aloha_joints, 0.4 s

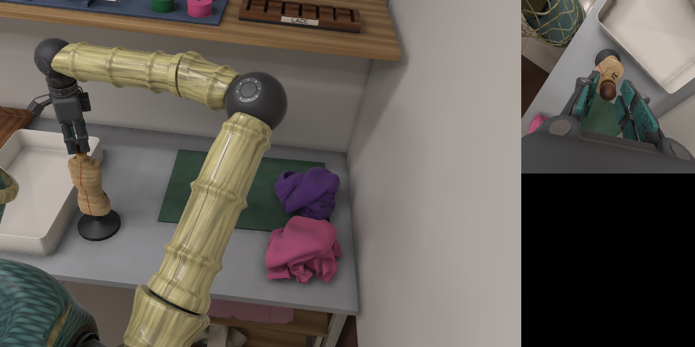R joints 127 17 76 102 -56 -82 -40, 614 123 327, 1 0 -100, 88 48 0, 37. Torso joints 561. Base. Camera -204 -415 1058, 74 6 -67, 15 -99 8
[2.209, 0.293, 1.330, 1.774, -0.984, -1.431, -0.703, 0.33, 0.561, 0.000, 0.000, 0.000]

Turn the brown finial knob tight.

[2.091, 0.312, 1.461, 1.772, -1.076, -1.535, -1.522, 0.33, 0.563, 0.000, 0.000, 0.000]
